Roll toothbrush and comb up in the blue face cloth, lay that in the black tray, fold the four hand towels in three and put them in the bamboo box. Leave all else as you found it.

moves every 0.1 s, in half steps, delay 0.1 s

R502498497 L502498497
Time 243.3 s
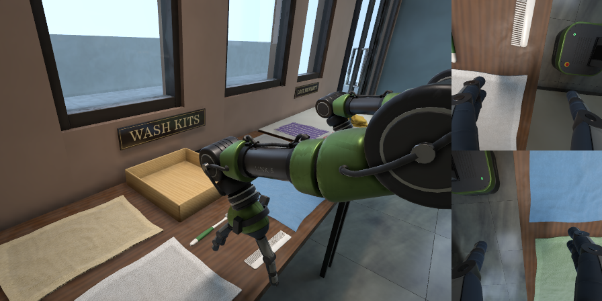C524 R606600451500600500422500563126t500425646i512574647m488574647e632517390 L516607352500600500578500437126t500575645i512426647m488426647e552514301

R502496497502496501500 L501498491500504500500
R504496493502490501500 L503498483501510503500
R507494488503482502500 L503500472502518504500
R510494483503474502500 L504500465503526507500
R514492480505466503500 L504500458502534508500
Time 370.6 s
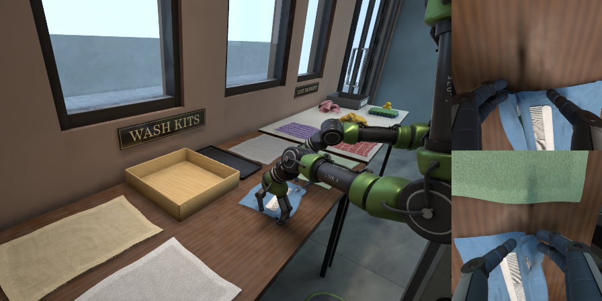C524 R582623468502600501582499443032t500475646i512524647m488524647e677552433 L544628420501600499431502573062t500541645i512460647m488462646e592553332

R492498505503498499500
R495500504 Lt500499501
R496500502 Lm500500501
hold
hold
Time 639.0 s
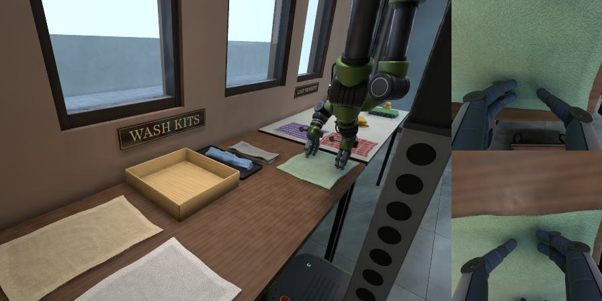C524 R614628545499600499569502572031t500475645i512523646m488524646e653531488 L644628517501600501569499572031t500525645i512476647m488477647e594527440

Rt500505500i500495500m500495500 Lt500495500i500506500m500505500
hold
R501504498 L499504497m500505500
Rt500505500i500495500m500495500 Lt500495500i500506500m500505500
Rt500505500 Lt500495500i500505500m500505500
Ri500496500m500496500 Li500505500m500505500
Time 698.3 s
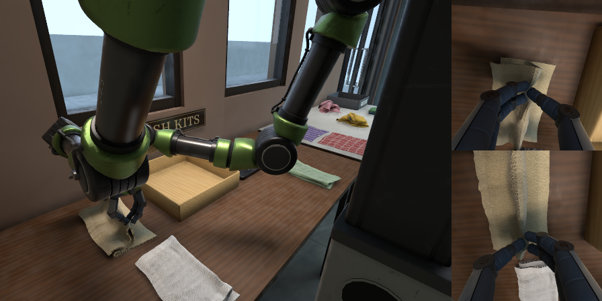C524 R437615392500600499569501573000t500490645i512505646m488507646e535559395 L407615420501600501568499573000t500508644i512496646m488495646e455547345

R524522522 L524520522
R524522522 L524520522
R524522522 L522520522
R524518522 L523518523500500500500
R523516521 L523516521
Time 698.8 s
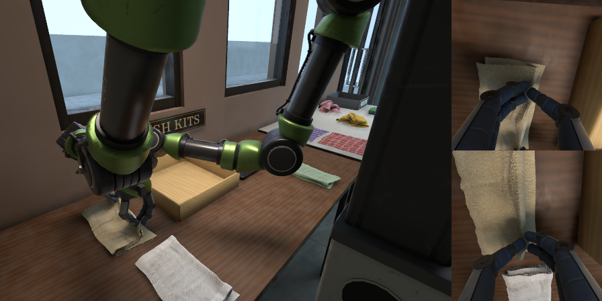C524 R442620397500600499569501572000t500490645i512505646m488507646e539560396 L412620425501600501568499573000t500508644i512496646m488495646e456546347

R520516517 L520514517
R517514515 L517512515
R514510511 L514510511
R510504506 L509504508
hold
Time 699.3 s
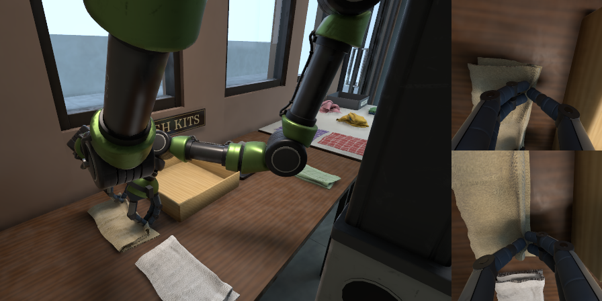C524 R446623401500600499569501572000t500490645i512505646m488507646e542561396 L416623429501600500568499573000t500508644i512496646m488495646e456545350

R504500500
R503500499
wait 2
R501502498t500525486i500483491m500481491 L501502498t500477486i500518490m500517490
R501504498t500511493i500496496m500494496 L501504498t500491494i500504496m500504496
R501506498t500493499i500512500m500510500 L501506498t500509500i500488500m500488500
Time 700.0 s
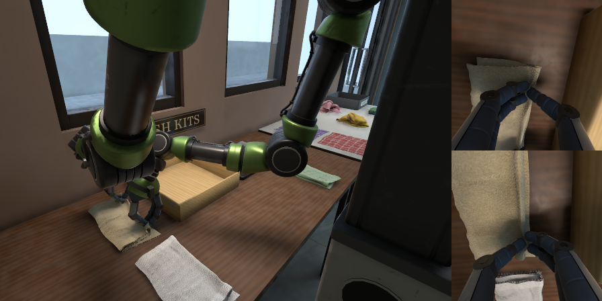C524 R446624401500600499569501572000t500490645i512505646m488507646e543561396 L416624429501600501568499573000t500508644i512495646m488495645e456545350

R503504499t500487501i500517501m500515501 Lt500515501i500482501m500483501
Rt500485502i500518502m500517502 L503502499t500518503i500481502m500482502
Ri500511501m500510501 Lt500511502i500488501m500489501
R501500498t500496500i500504500m500504500 L503500499t500504500i500496500m500496500
hold
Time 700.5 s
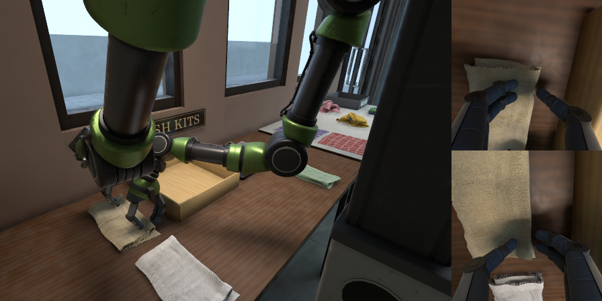C524 R446624401500600499569501573030t500476646i512523647m488523647e543561396 L416624429501600501568499573030t500525646i512477647m488477646e456545351

R501496498t500501500 L501494498t500499500
R500490500 L501490498
R502480501 L502480497
R503474499 L502474497
R503478499 L501476498
hold
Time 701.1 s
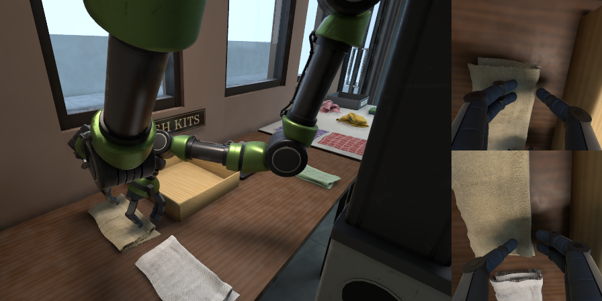C524 R446621401500600499569501572029t500476646i512523646m488523647e543561396 L416621429501600501568499573030t500524646i512477646m488477646e457546350

L503496499
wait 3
R501498498
R499500497 L501500498
hold
hold
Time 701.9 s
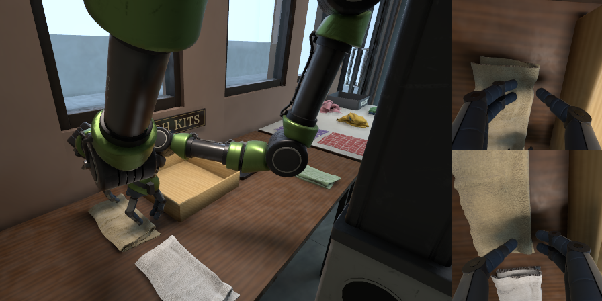C524 R446621401500600499569501573029t500476646i512523646m488523647e543561396 L416621429501600501568499573030t500524646i512477646m488477646e457546350

hold
R501490498t500496500i500504500m500504500 L501490498t500505500i500496500m500496500
R499482497t500487500i500512500m500513500 L499482497t500513500i500487500m500487500
R499474495t500484500i500516500m500516500 L499476495t500516500i500484500m500484500
R497472493 L495472492
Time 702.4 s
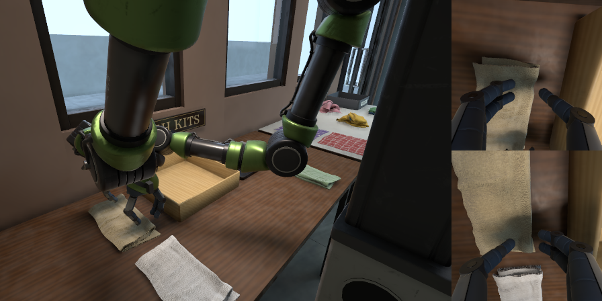C524 R446619401500600499569501573043t500469646i512529646m488529647e543561396 L416619429501600501568499573043t500531646i512470647m488471646e457546349

R494470490 L493470489m500493500
R489468487502498501500i500503500 L490466485502500501500
R485468482 L487468483501500503500i500499500
R483470478 L484470479502500504500
R481474477501500498500 L483474478
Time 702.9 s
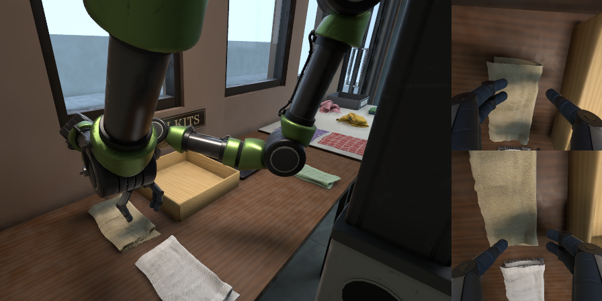C524 R443613398499600500568501573062t500460646i512539646m488539647e541561396 L414613426500600501568499573062t500540646i512461646m488461646e457547347

R483478478 L486478477501500503500
R485480482 L485480482501500503500
R488484486 L489484487
R493488491 L493488491
hold
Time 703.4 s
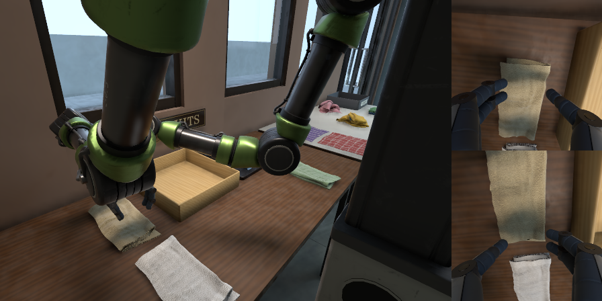C524 R439608394500600500568500573062t500460646i512539646m488539647e537560396 L410608422498600502568500573062t500540646i512461646m488461646e457549344

hold
hold
R503500499 L503500499
R501510498e500510500 L503508499e499510502
R501526498e497528501 L503526499e499526502
R503544499e497544501 L503544499e499542502
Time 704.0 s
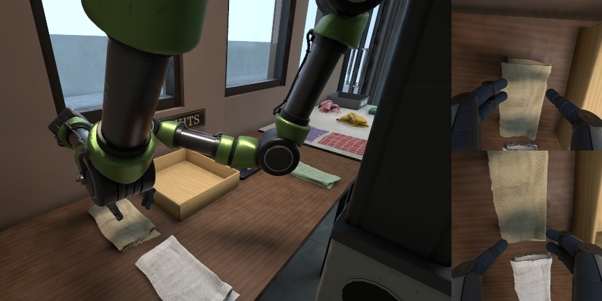C524 R439610394500600500568500573062t500460646i512539646m488539647e537561396 L410610422498600502568500573062t500540646i512461646m488461646e457550344

R503554499e500550500 L501554498e499550502
R503558499e500552500 L501556498e499550502
R501550498e497550501 L501548498e499550502
R501534498e497542501 L503534499e499542502
hold
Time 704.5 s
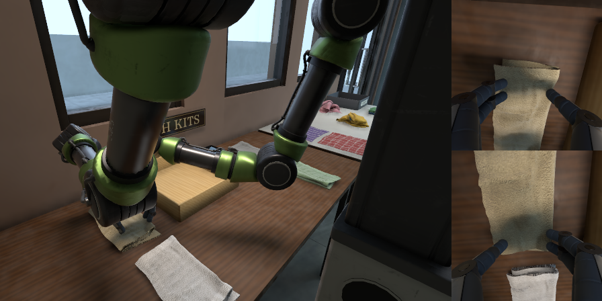C524 R439621394500600500568500573062t500460646i512539646m488539647e537570396 L410621422498600502568500573062t500540646i512461646m488461646e457560344

hold
hold
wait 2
R503502499 L500502500
R503506499 L500504500
R503510499 L502508501498502499500
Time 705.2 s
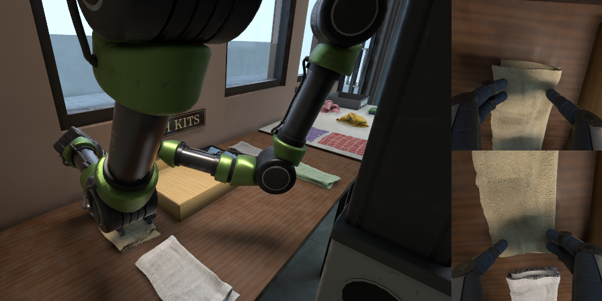C524 R439622394500600500568500573062t500460646i512539646m488539647e537574396 L410622422498600502568500573062t500540646i512461646m488461646e457563344

R501512498 L503512499497502498500
R501512498 L504512500
R501510498 L502508501497500498500
L502504501
hold
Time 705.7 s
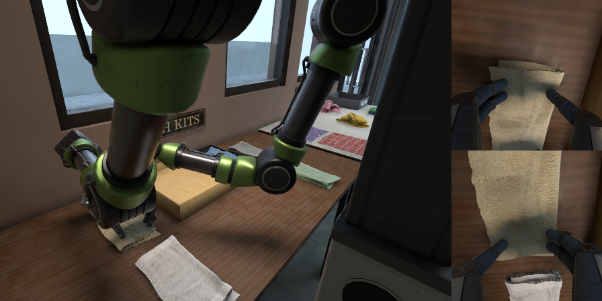C524 R439624394500600500568500573062t500460646i512539646m488539647e537574395 L410624422499600500569500572062t500540646i512461646m488461646e456562345

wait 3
R502500501 L501500498
R502502501 L501502498
L503504499
R501502498 L503506499
R501504498 L503506499
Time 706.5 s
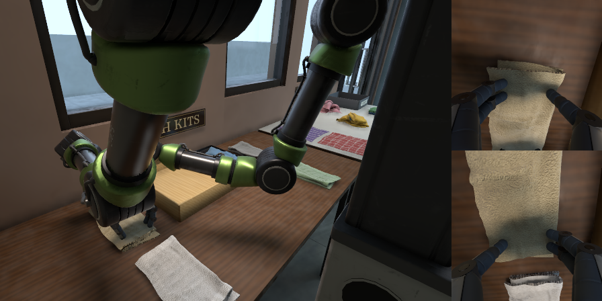C524 R439625394500600500568500573062t500460646i512539646m488539647e537574396 L410625422500600500569500573062t500540646i512461646m488461646e456561346

R501504498 L501506498
R501504498 L501506498
L501504498t500499500
hold
R502502501m500499500
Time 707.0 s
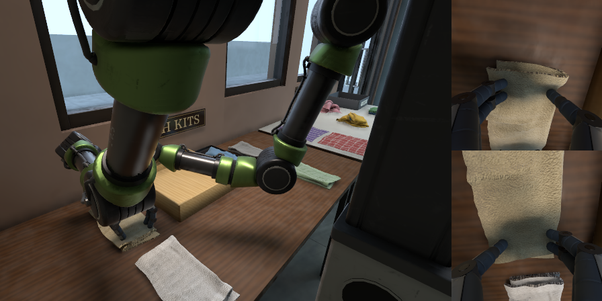C524 R439626394500600500568500573062t500460646i512539646m488540647e537573395 L410626422499600500569500572062t500541645i512461646m488461646e456561346

R502504501
hold
R501502498
Lm500499501
Ri500500501 Li500500501
hold
Rt500505500i500495500m500495500 Lt500495500i500505500m500505500
L501504498
R503504499t500505500i500495500 Lt500495500
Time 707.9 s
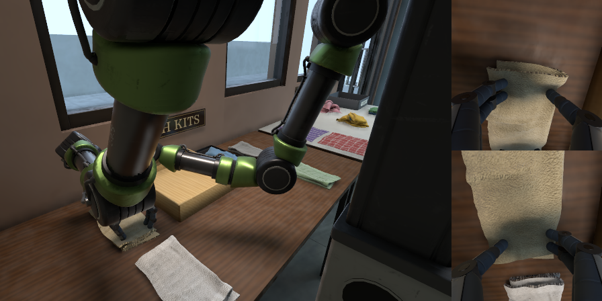C524 R439626394500600500568500573059t500462646i512538647m488538647e537573396 L410626422499600500569501573060t500539645i512462647m488462647e456561346

Rt500505500i500495500m500495500 Lt500495500i500505500m500505500
R503504499t500505500i500495500m500495500 L504504498t500495500i500505500m500505500
Rt500505500i500495500m500495500 Lt500495500i500505500m500505500
R503504499t500505500i500495500m500495500 Lt500495500i500505500m500505500
Rt500505500i500495500m500495500 L501506498t500495500i500505500m500505500
